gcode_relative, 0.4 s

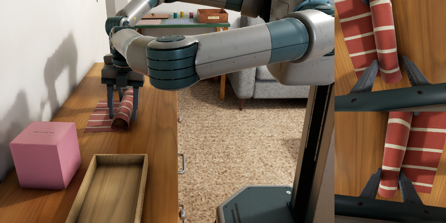R 634 -40 35, -8 7 -99, 100 -1 -8, 44. L 632 114 36, 10 -7 -99, -100 0 -10, 65. Base. Camera 443 1077 499, 4 -90 -42, -100 -3 -2

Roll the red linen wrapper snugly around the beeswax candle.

T1 G91 G1 X2.0 Y1.2 Z-1.9 A-0.2 B14.1 C-0.3 S34.0
T2 G91 G1 X1.1 Y-0.7 Z-4.0 A0.2 B-13.5 C0.2 S65.0
